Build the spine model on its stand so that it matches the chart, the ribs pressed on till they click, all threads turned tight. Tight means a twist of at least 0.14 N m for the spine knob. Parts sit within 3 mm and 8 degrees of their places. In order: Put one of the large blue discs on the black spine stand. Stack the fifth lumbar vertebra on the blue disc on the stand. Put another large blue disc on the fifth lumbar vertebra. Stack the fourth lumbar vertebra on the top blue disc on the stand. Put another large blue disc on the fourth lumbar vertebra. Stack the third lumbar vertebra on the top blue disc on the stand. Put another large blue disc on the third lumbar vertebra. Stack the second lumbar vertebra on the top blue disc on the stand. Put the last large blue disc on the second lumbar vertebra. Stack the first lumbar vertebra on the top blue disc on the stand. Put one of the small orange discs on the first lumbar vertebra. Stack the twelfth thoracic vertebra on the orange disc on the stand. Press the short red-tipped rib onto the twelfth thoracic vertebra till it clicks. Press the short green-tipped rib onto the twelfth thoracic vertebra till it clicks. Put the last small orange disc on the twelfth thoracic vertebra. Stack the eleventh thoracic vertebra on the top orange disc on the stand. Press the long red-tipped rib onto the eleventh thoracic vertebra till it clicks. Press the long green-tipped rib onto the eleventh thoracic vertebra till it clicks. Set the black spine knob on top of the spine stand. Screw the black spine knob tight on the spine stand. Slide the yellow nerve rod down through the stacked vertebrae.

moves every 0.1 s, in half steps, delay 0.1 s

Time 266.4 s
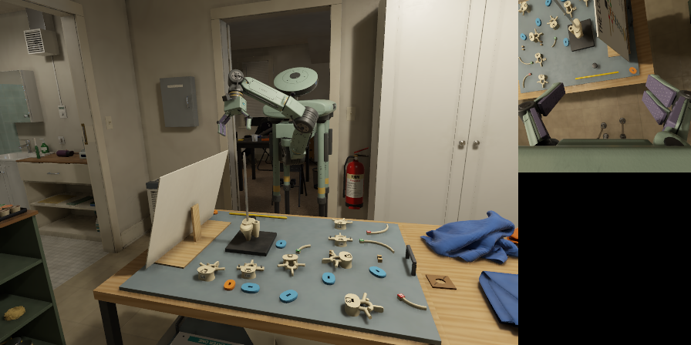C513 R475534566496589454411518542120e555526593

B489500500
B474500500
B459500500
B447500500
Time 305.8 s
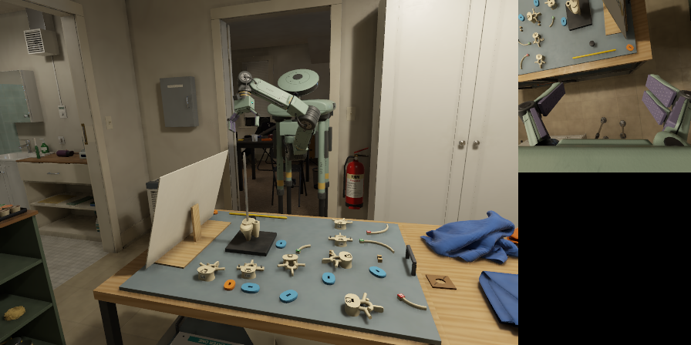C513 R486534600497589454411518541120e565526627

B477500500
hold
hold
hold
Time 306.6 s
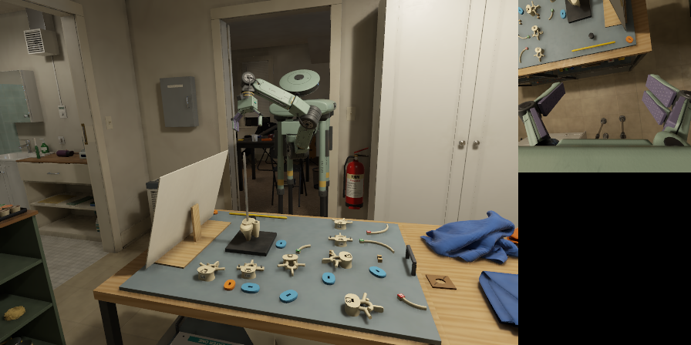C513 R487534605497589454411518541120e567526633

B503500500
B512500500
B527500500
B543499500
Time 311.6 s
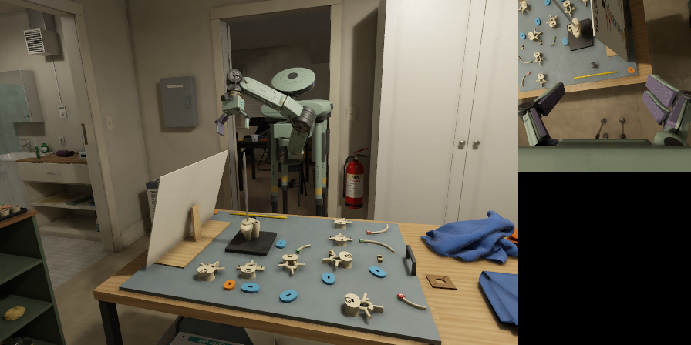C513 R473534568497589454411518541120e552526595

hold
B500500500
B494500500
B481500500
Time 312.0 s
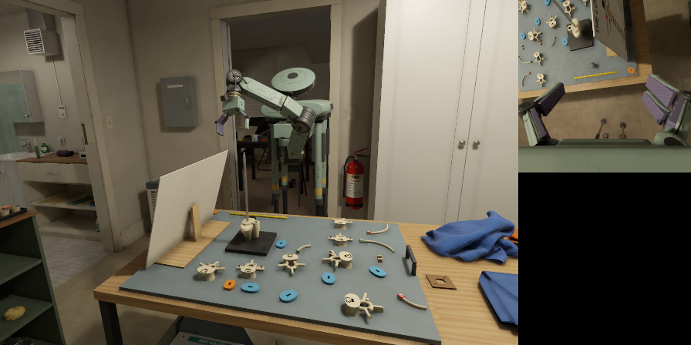C513 R473534567497589454411518541120e553526596

B464500500
B451500500
B443500500
B441500500
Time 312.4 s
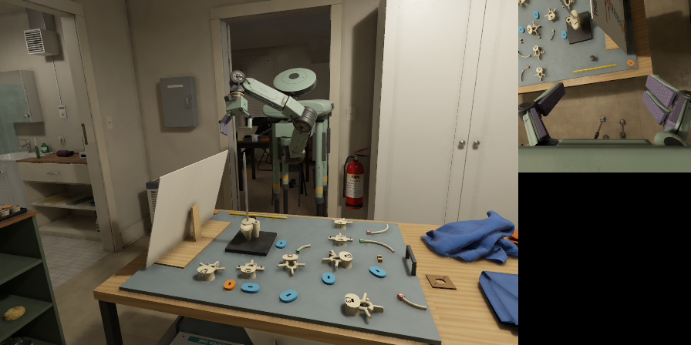C513 R478534582497589455411518541120e559526613

B444500500
B453500500
B466500500
B483500500
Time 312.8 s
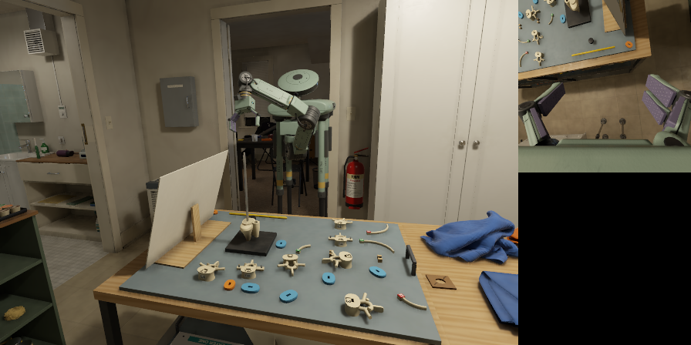C513 R486533603497589454411518541120e565526632

hold
hold
hold
hold
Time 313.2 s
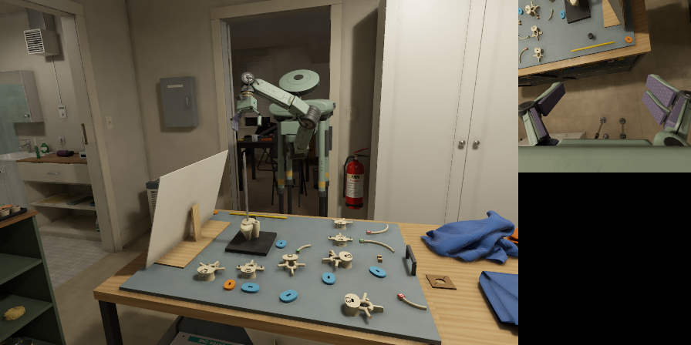C513 R486534605497589454411518541120e566526633

hold
hold
hold
B505500500
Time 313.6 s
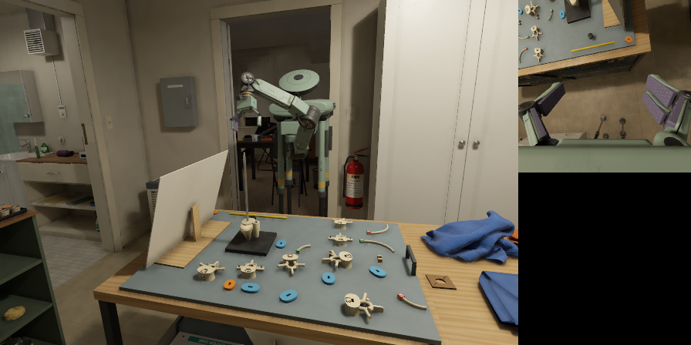C513 R486534605497589454411518541120e566526633

B516500500
B532500500
B546499500
B556499500
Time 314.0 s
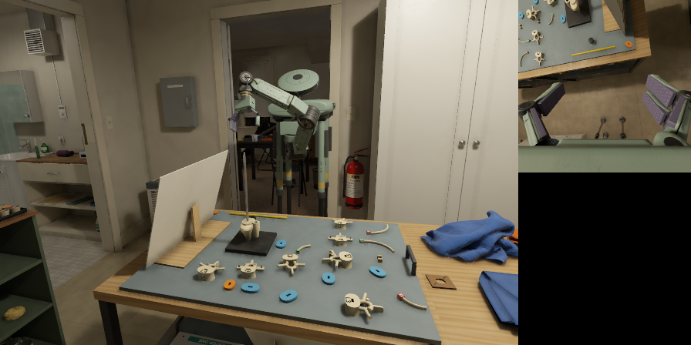C513 R483534595497589454411518541120e562526622

B559499501
B558500501
B549500500
B537500500
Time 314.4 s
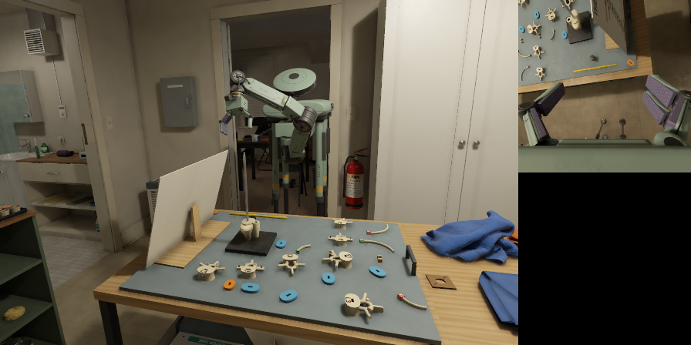C513 R475535572497589455411518541120e554526600

B522500500
hold
hold
hold
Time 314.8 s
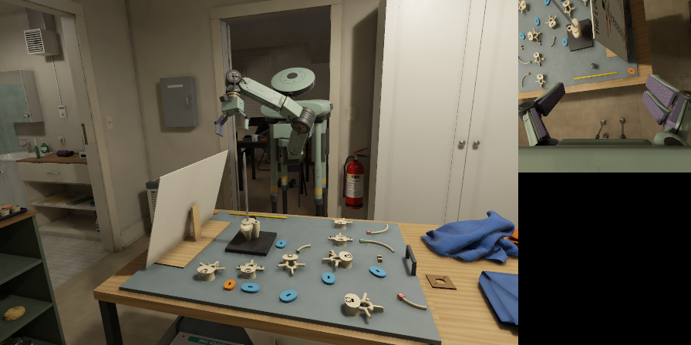C513 R473534567497589455411518541120e552526595

hold
hold
hold
hold
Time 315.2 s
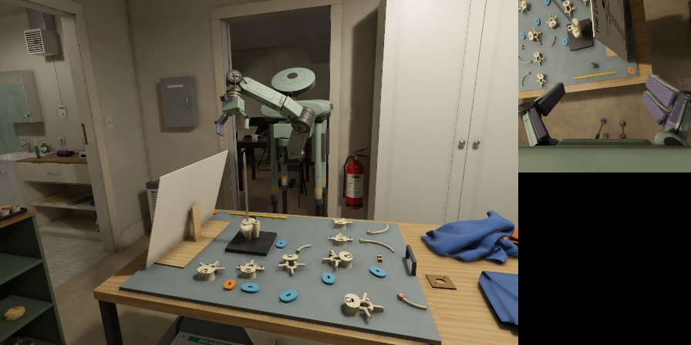C513 R473534567497589454411518541120e552526595

B497500500
B486500500
B471500500
B456500500
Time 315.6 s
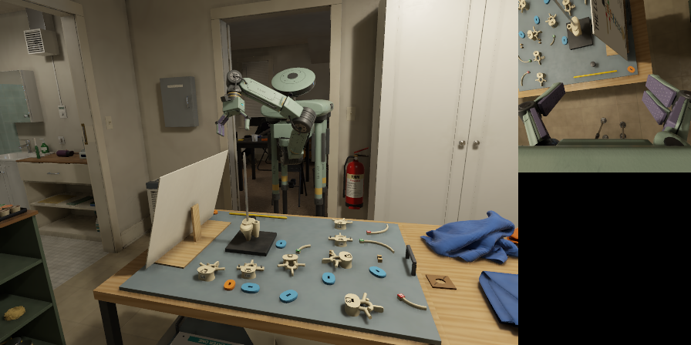C513 R475535571497589455411518541120e554526600

B445500500
B441500500
B442500500
B448500500
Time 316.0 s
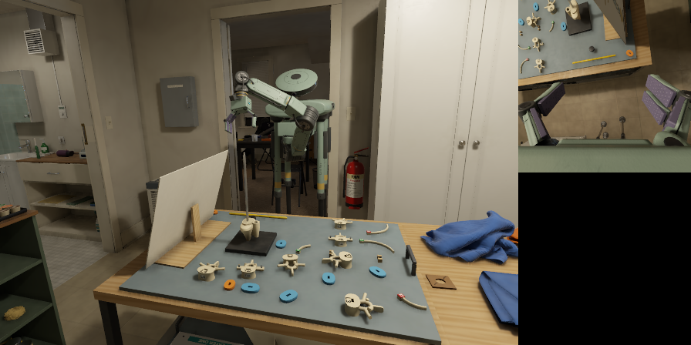C513 R482534591497589454411518541120e560526616

B460500500
B475500500
hold
hold
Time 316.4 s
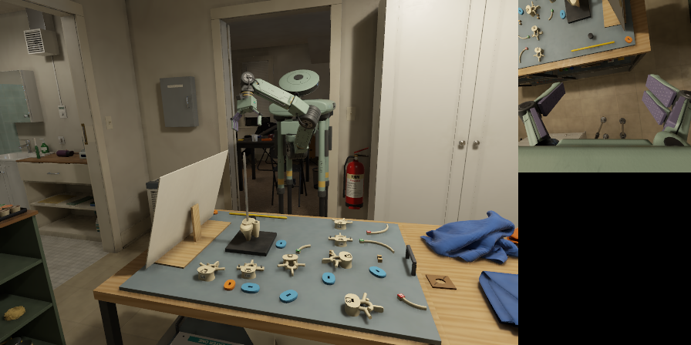C513 R487534606497589454411518541120e566526634

hold
hold
hold
hold
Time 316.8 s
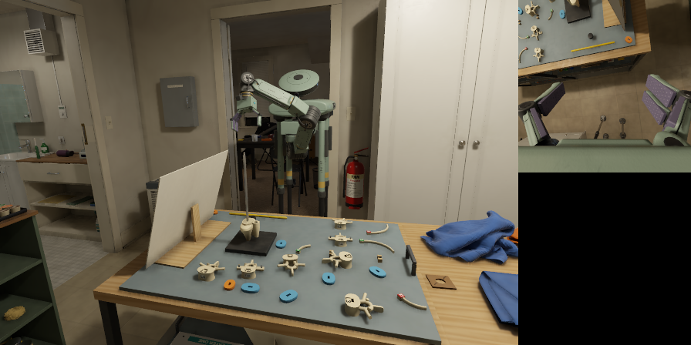C513 R486534605497589454411518541120e566526633

hold
B502500500
B511500500
B526500500
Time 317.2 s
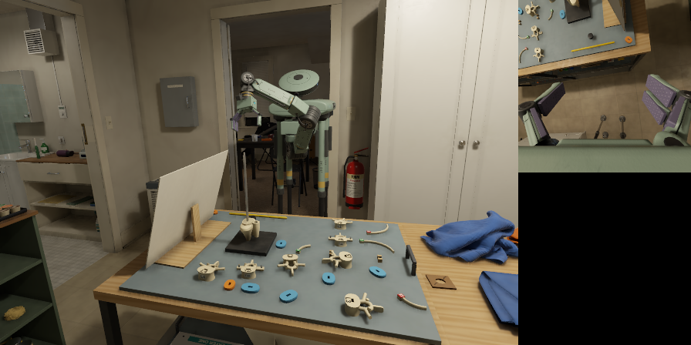C513 R486534605497589454411518541120e565526633

B541500500
B552500500
B559500500
B560500500
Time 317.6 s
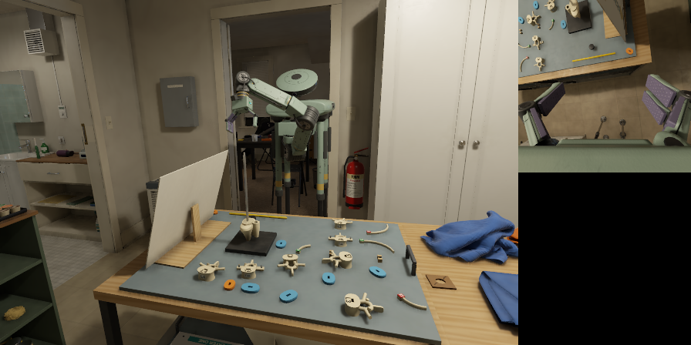C513 R479534585497589454411518541120e559526613

B554499500
B544499500
B529500500
B513500500
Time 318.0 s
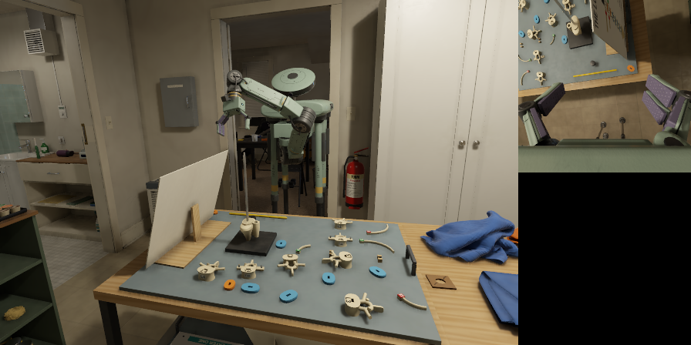C513 R473535567497589455411518541120e552526596

hold
hold
hold
hold
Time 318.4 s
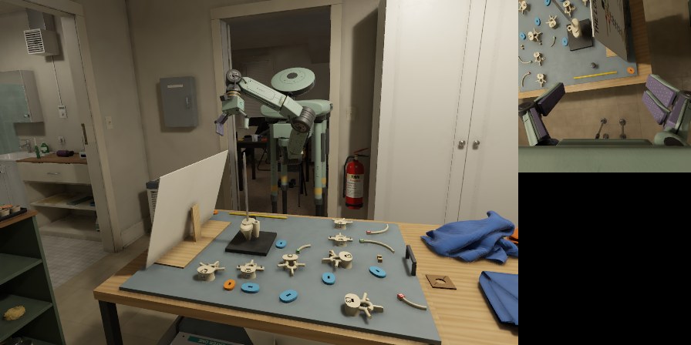C513 R473534568497589454411518541120e552526595

hold
hold
B499500500
B492500500
B478500500
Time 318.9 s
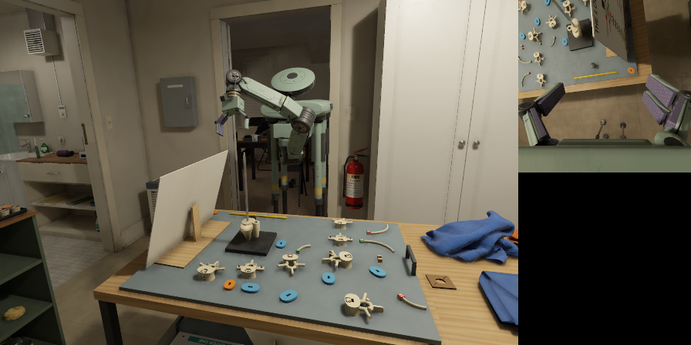C513 R473534568497589455411518541120e552526596

B462500500
B449500500
B442500500
B441500500
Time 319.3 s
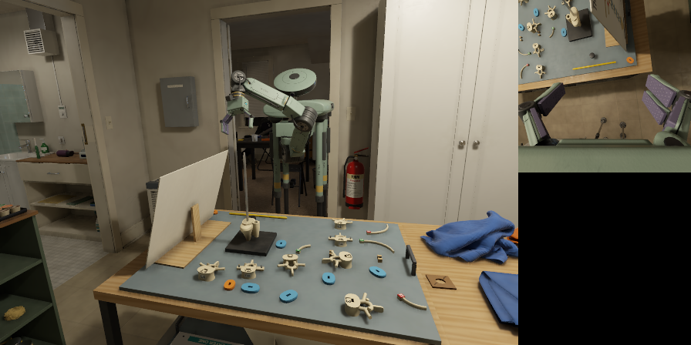C513 R478534583497589455411518541120e556526608

B444500500
B454500500
B468500500
B483500500
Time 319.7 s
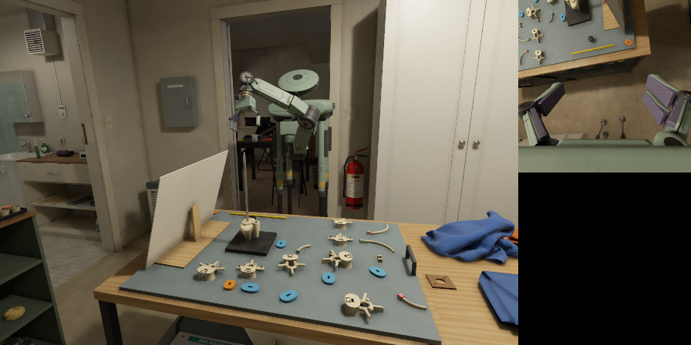C513 R486534605497589454411518541120e565526632

hold
hold
hold
hold
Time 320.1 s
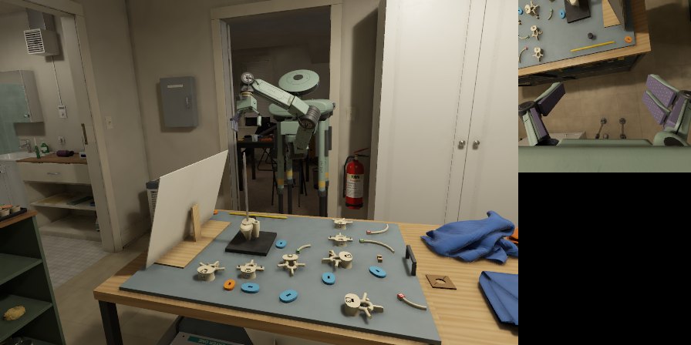C513 R486534605497589454411518541120e566526634

hold
hold
hold
B506500500
B518500500
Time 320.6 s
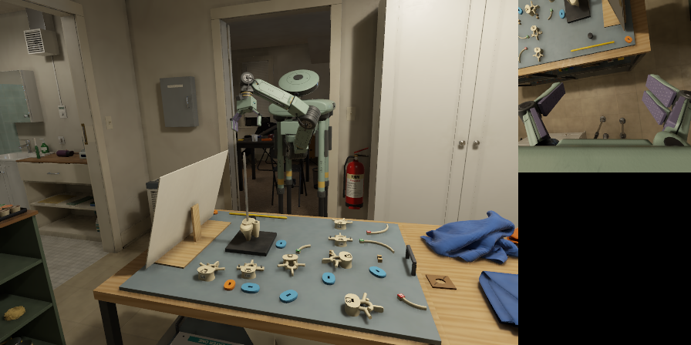C513 R486534605497589454411518541120e565526633

B534500500
B548500500
B556499500
B560499500
